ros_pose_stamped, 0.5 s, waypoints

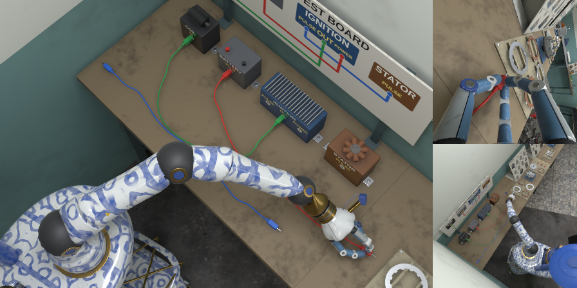R 446 -641 52, -3 -82 -57, -87 -26 41, 10, tips 0 -15 146, 7 5 143, -13 7 146. Camera 6 -545 1550, 30 24 -92, 53 -85 -5
pose: {position: {x: 0.4457, y: -0.6414, z: 0.0515}, orientation: {x: 0.761, y: -0.454, z: 0.225, w: 0.405}}
gripper: {position: 0.0097}
thumb: {thumb_x: 0.0000, thumb_y: -0.0150, thumb_z: 0.1463}
index: {index_x: 0.0074, index_y: 0.0046, index_z: 0.1432}
middle: {middle_x: -0.0131, middle_y: 0.0070, middle_z: 0.1465}

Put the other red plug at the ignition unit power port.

pose: {position: {x: 0.4636, y: -0.5894, z: 0.0894}, orientation: {x: 0.808, y: -0.362, z: 0.271, w: 0.376}}
gripper: {position: 0.0000}
thumb: {thumb_x: 0.0000, thumb_y: -0.0095, thumb_z: 0.1439}
index: {index_x: 0.0065, index_y: 0.0036, index_z: 0.1423}
middle: {middle_x: -0.0082, middle_y: 0.0000, middle_z: 0.1425}
